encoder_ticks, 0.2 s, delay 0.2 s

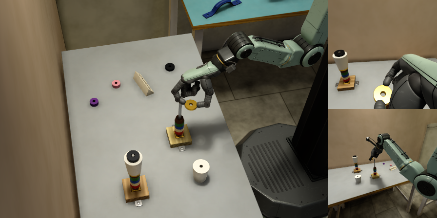R joints -10 2 120 -6 -77 51, 611 105 1033, 27 42 -86, 84 -54 0, 21, tips 22 28 129, 23 83 130, 8 54 76, -14 52 68. Torso joints 762. Camera 1012 1035 2228, -20 -61 -77, -95 30 1
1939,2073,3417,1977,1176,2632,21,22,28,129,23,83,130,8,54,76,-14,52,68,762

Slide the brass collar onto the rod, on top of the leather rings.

2057,2106,3373,2129,1187,2447,6,23,33,127,24,78,129,8,54,76,-14,52,68,762
